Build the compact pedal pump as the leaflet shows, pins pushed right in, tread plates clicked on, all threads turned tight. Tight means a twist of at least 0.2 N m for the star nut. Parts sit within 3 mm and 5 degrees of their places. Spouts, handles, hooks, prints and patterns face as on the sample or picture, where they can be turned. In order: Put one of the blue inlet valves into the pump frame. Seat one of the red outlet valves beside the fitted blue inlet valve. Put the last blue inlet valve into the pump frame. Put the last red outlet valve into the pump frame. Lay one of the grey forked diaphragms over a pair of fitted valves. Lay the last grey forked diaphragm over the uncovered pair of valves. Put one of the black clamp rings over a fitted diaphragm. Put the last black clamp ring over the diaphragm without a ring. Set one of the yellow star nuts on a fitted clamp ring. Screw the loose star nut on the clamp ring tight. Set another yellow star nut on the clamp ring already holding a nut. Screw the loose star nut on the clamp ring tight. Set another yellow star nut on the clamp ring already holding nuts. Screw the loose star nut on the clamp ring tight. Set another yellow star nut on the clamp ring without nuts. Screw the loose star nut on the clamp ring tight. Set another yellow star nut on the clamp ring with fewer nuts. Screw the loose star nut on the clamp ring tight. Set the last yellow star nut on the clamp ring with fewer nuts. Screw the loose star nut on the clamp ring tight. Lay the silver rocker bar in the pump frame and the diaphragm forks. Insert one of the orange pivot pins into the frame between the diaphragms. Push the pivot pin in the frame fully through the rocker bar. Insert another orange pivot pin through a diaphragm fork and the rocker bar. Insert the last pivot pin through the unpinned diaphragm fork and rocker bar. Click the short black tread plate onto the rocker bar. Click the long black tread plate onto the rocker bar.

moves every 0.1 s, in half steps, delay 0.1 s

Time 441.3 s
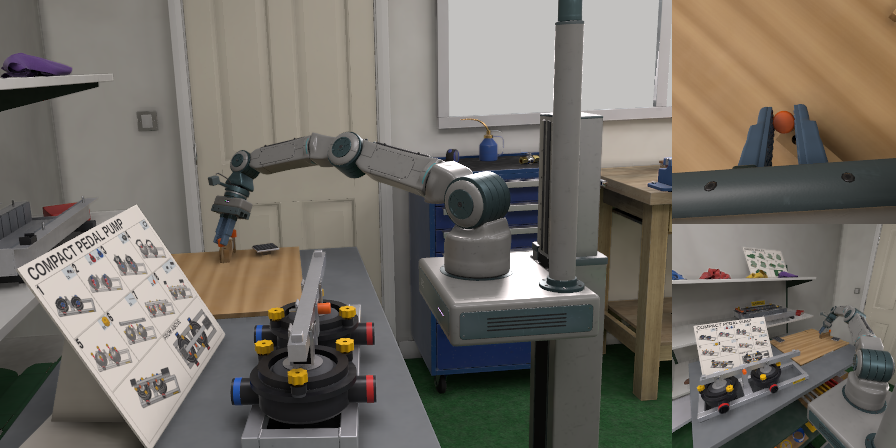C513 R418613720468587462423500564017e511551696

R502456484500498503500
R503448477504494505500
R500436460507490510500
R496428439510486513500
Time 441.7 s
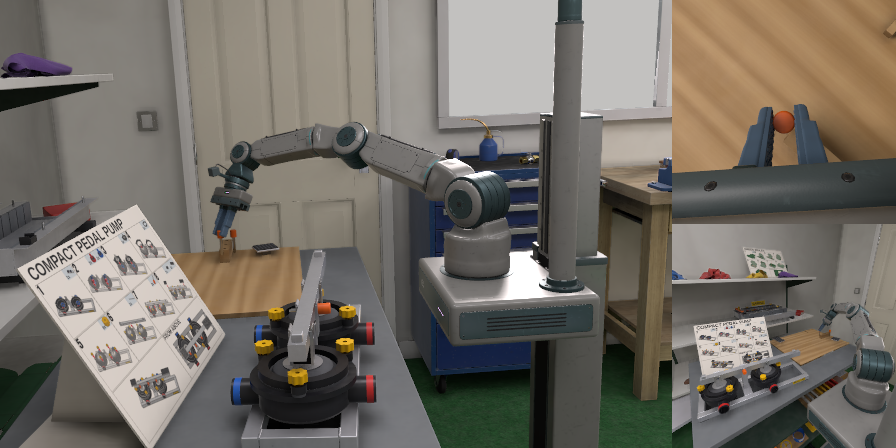C513 R419604717467586462422497562017e515540696

R493432417512482514500
R490440404513480515500
R487450395513480515500
R488456390515480517500
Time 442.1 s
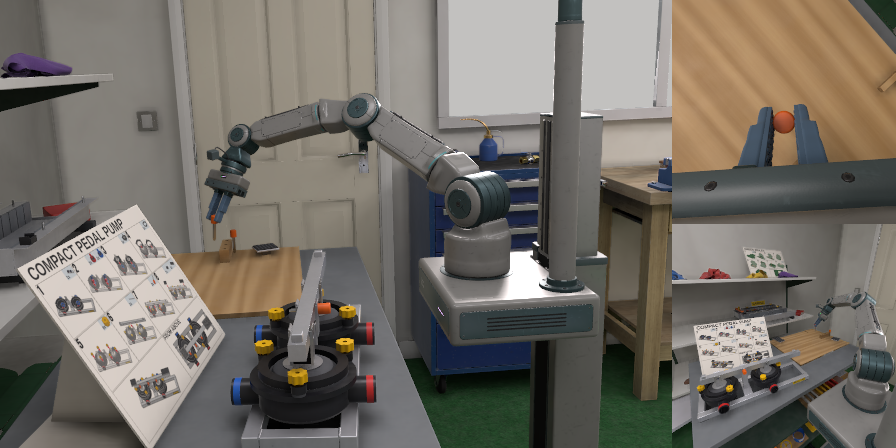C513 R417591700462586466416483551017e522522690

R491464387515480517500
R496470386515482517500
R499474386515480517500
R503476384516480515500
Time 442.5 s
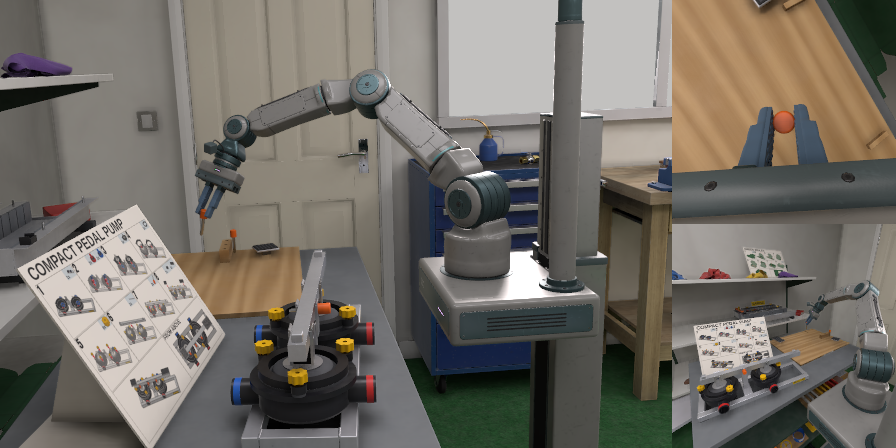C513 R416584677456585470413468537017e526509682

R507480385518480516500
R511482383518480516500
R516484387518478516500
R519486386519478515500
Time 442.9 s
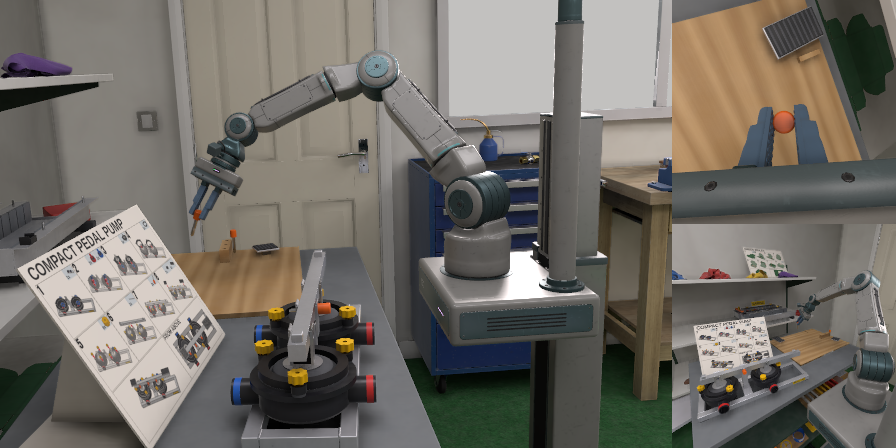C513 R418580653451583473413454519017e529499671

R526488387521478516500
R529490386522478517500
R535490388522478517500
R540492392522480514500
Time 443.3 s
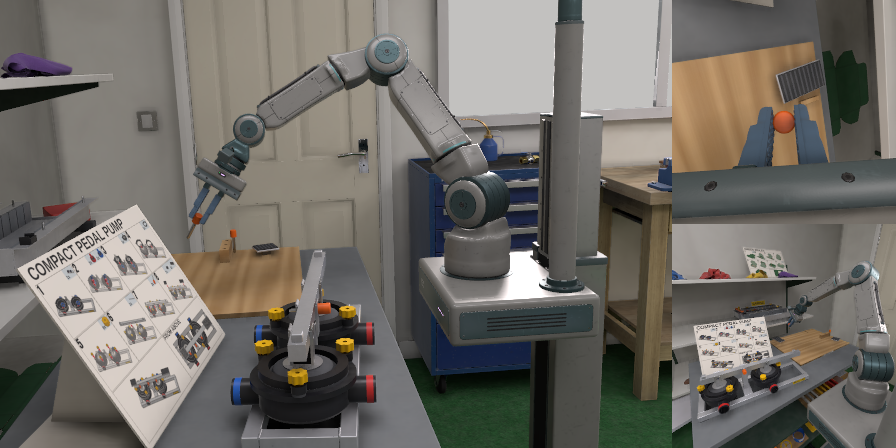C513 R423578630445580478418443498017e533491657

R545494391523480515500
R549496394523478515500
R553498397525478514500
R556498407525480514500
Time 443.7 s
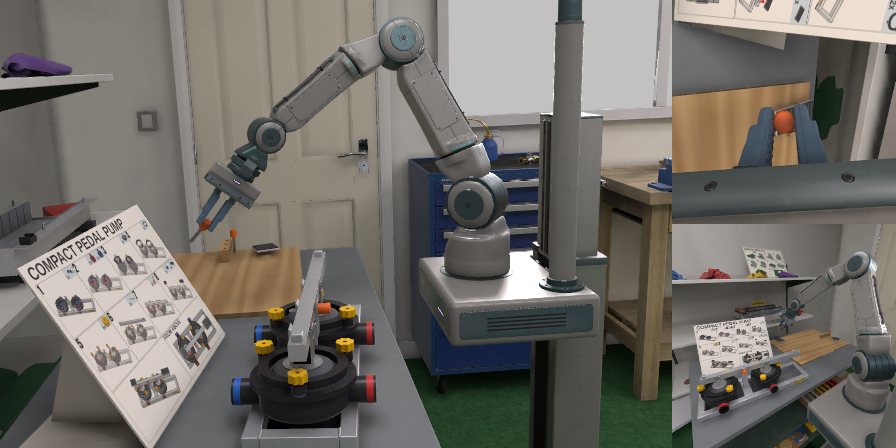C513 R432577608439577482426437476017e540483638

R557498412525482514500e546478414
R556498420523482513500e543484430
R557502425523482513500e542490442
R560502428523482513500
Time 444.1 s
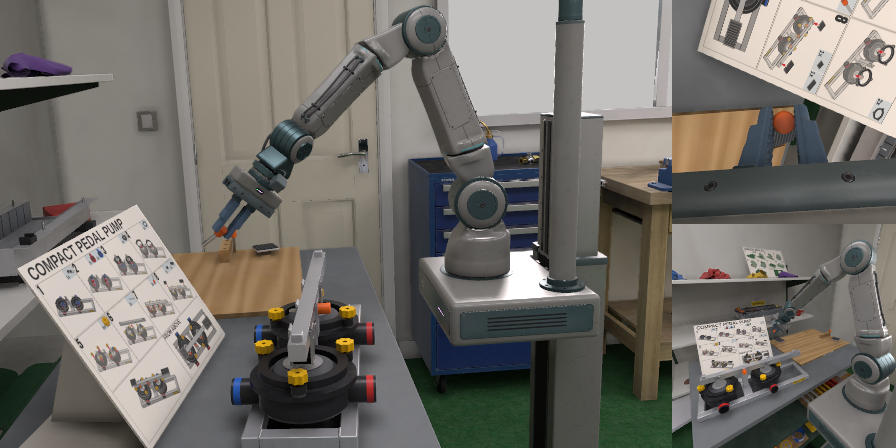C513 R444576591434574487437436456017e549480623

R563502427523482513500
R571502426526482512500
R581504426527482513500
R591506426530480513500
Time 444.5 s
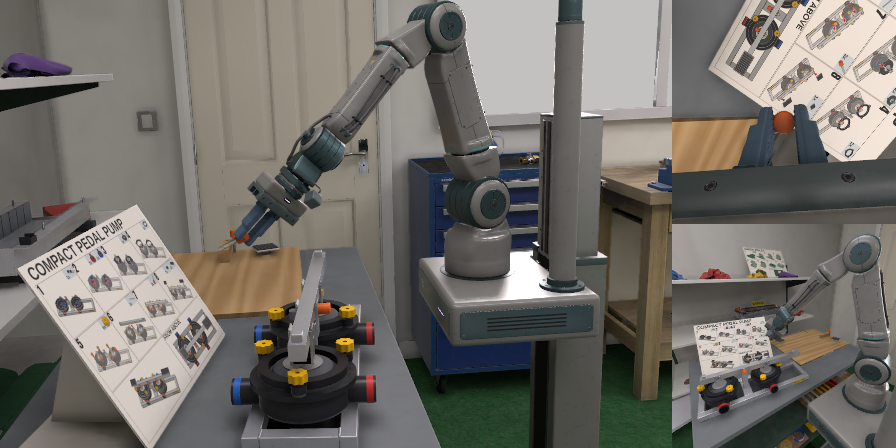C513 R458577576429570491449441437017e556479618

R593510430532478514500
R597512438533480513500
R601514444533480513500
R605516452534480511500
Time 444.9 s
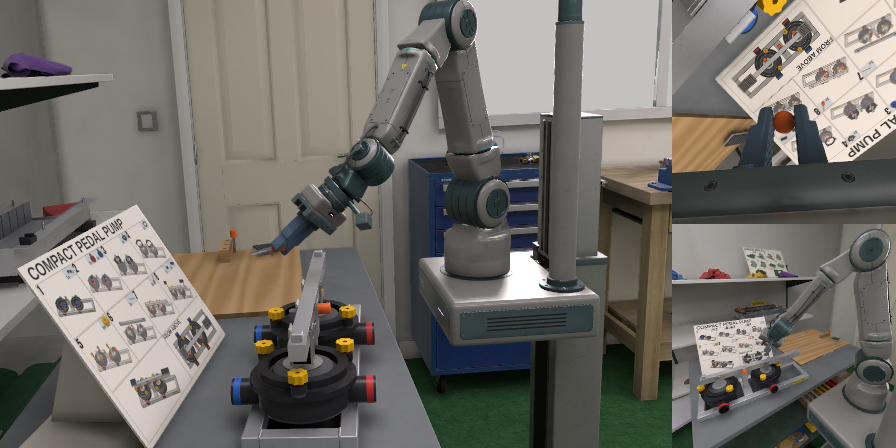C513 R477579563424565496465453419017e561478614

R609520460536482512500
R609526470536482512500
R607532479536482512500
R593536493536484510500
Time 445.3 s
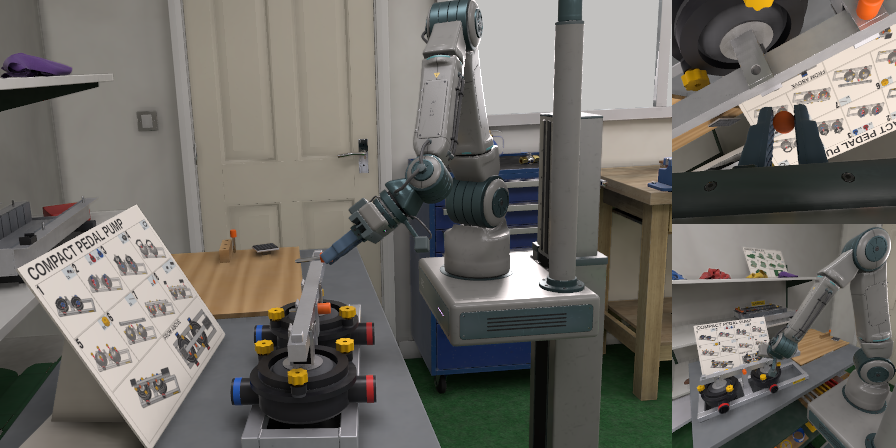C513 R499583555419558500481474405017e562480606

R575542504534486508500
R539546512527488508500
R506546512521490506500
R482538511515494504500
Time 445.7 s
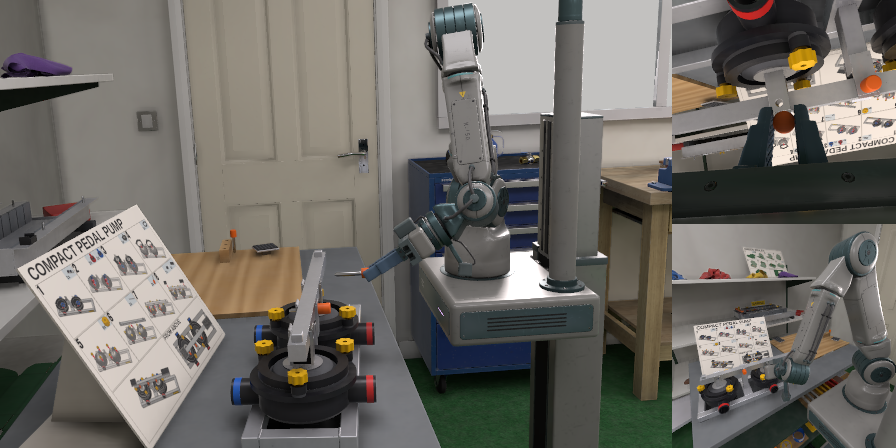C513 R512591556415552504492494400017e559484595

R472526507512496501500
R479514504
hold
hold
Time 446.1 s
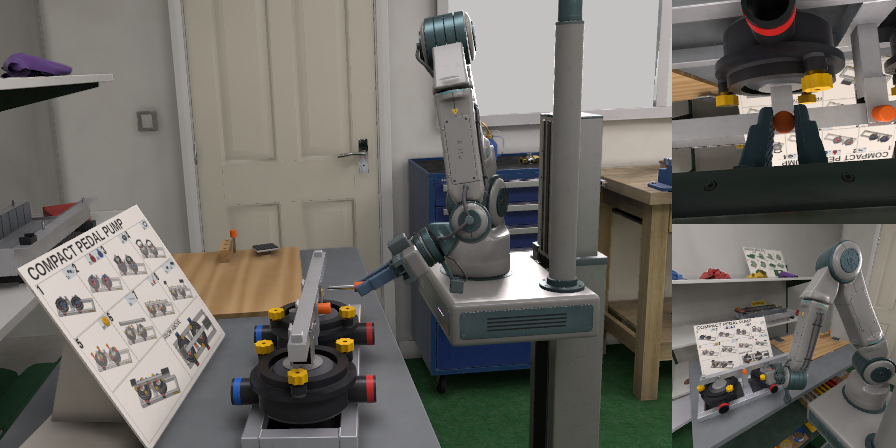C513 R508596557414551505494501400017e555487591

hold
R496500502500498503500
R492502504502498504500
R489502504
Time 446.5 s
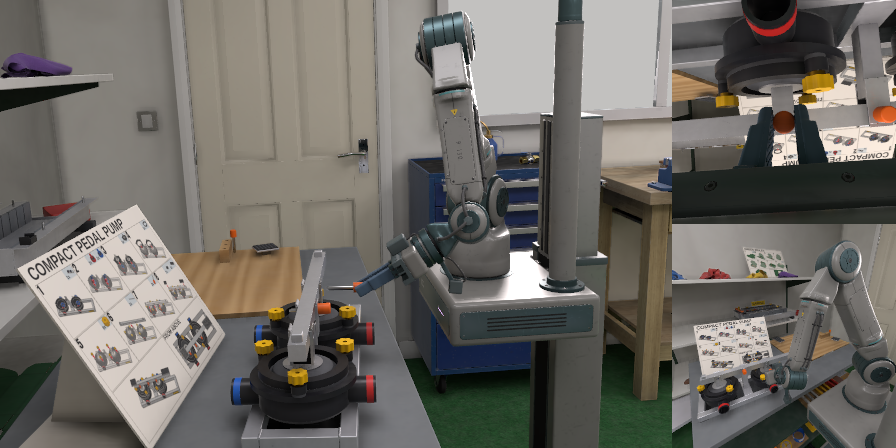C513 R507596558413550505495501400017e555487591

R489500502
R489500502
R489500502
R487500500
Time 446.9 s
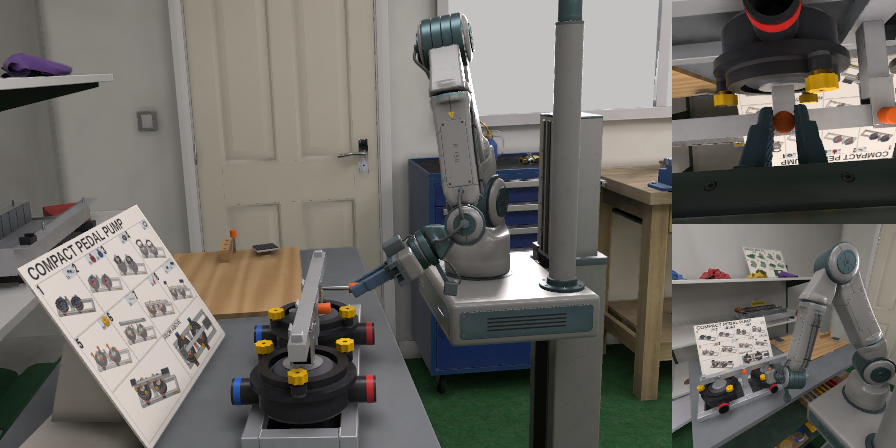C513 R505597558413549505495502400017e554487591

R487498500
hold
hold
hold
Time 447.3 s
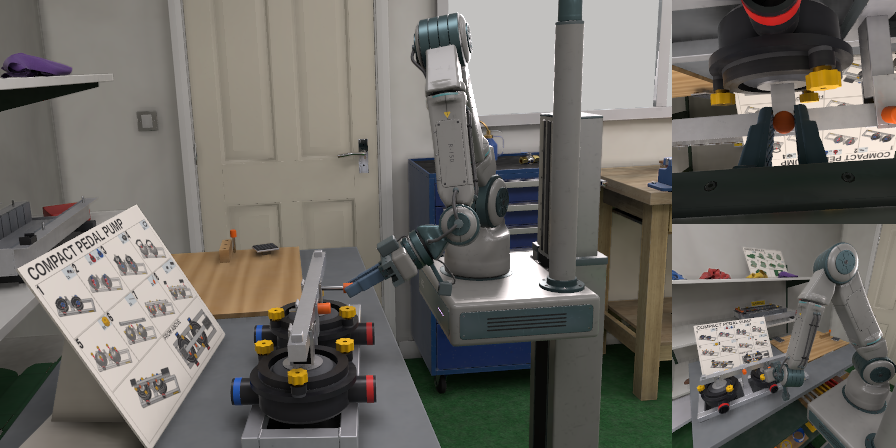C513 R503596558413549505495502400017e553487591

R492500501
R483500502
R479500501
R480500503
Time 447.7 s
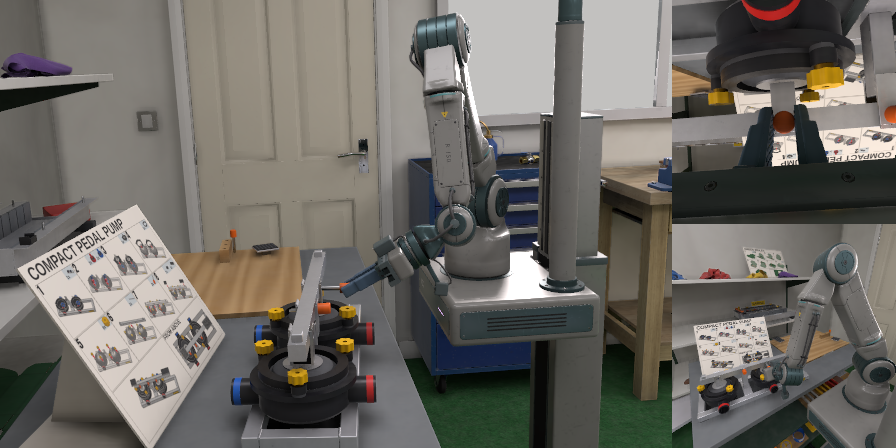C513 R500597558413549505495502400017e552487592

R480500503
R479498501
R479498501
R479500501
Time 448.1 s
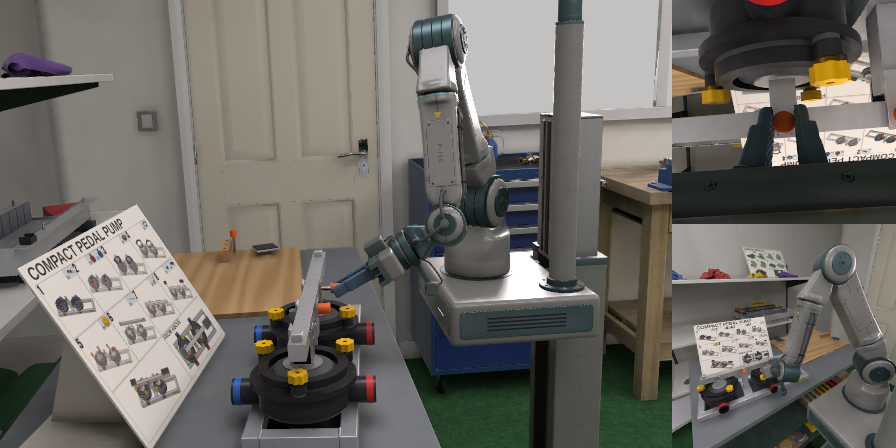C513 R496596559413550505495502400017e551487592

R479500501
R482500501
hold
hold
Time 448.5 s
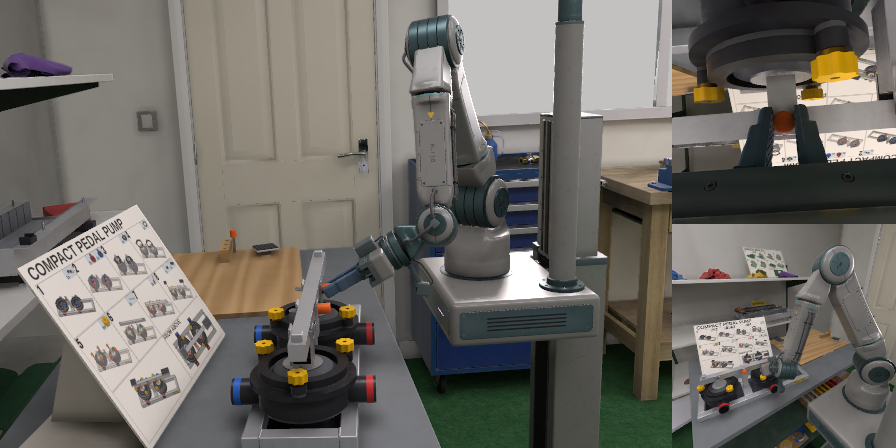C513 R493597559413550505495502400017e550488593

hold
R500500500502500501513
hold
hold
hold
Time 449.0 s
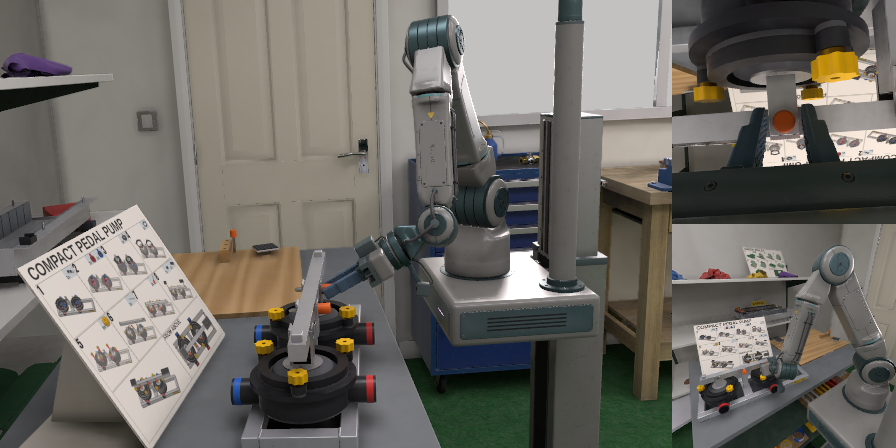C513 R493597559413549505495502400030e550488592

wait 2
R514492501
R528482499
R534470498496502499500
R524460498488504499500
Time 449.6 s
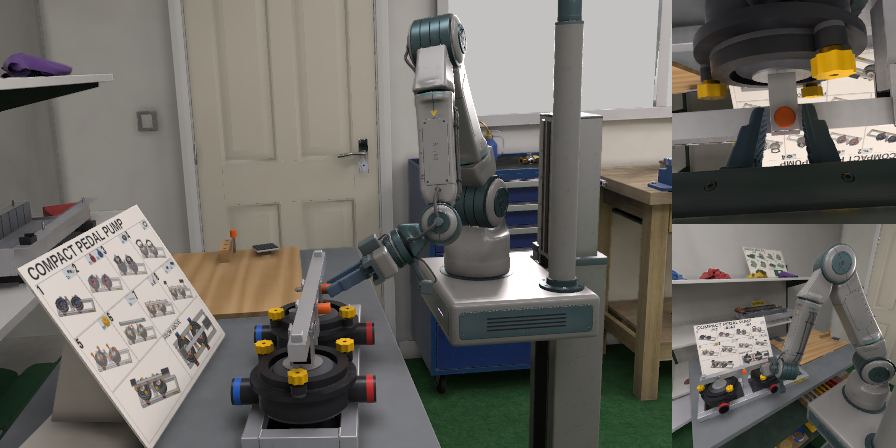C513 R497594559413549505495502400030e553486595

R502452501482508497500
R478446506475512496500
R445454513468518493500
R419464521462520494500
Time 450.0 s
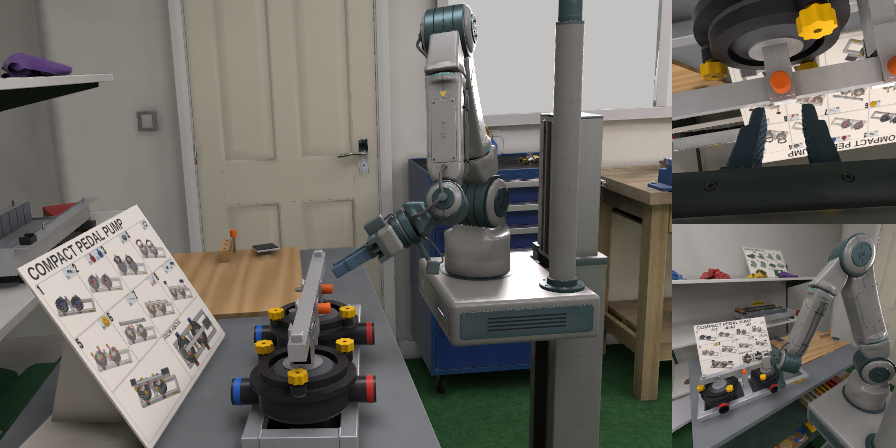C513 R496585559415552503489488401030e559481605

R400478532459522491500
R396486541456524492500
R398492551459526491500
R402496556459524491500
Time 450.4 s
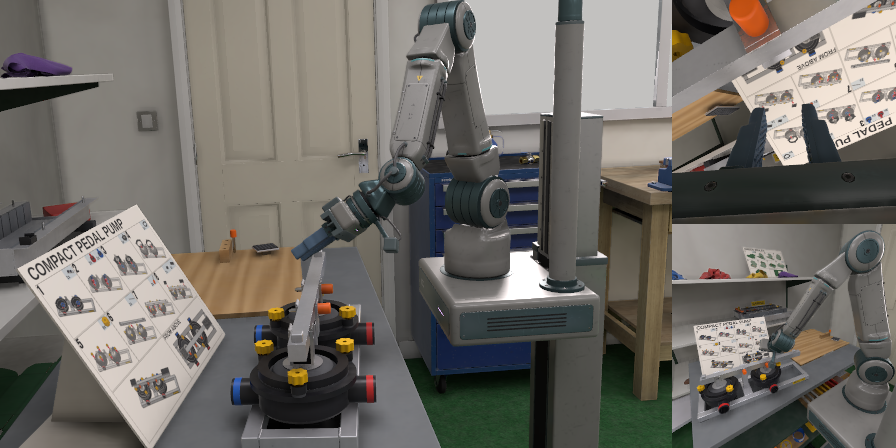C513 R476581566418558501471461413030e556480612

R405500561459524491500
R409502569462526491500
R413504574462526491500
R416504577463526492500
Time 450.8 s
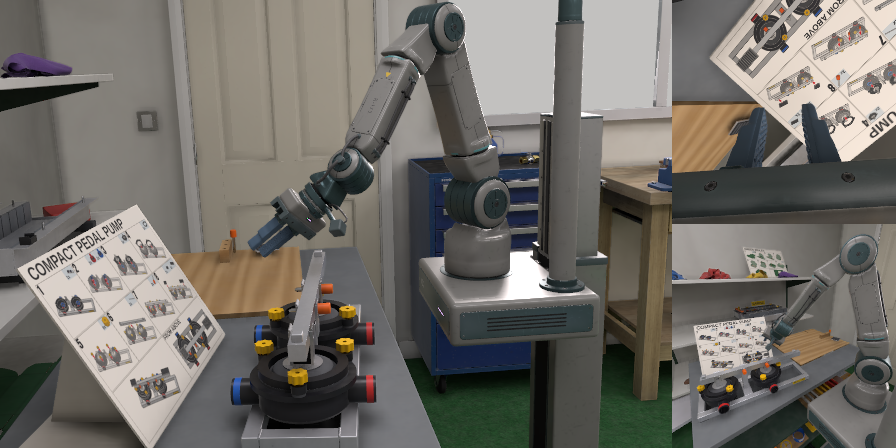C513 R457581579422563499453442434030e551480616

R422504582464526490500
R424506586464526490500
R429506589464526490500
R434508593466526489500
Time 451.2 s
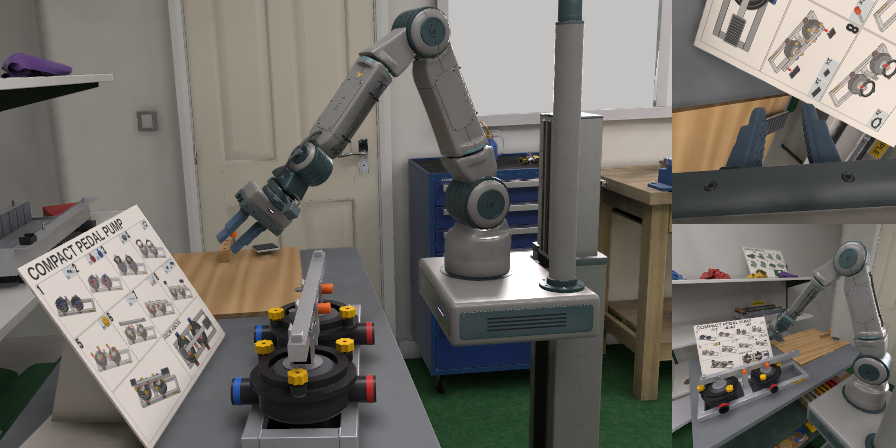C513 R441582596426567496439431461030e543482621

R440508595467526490500
R443508598470528490500
R446510600470528490500
R452508596470526490500
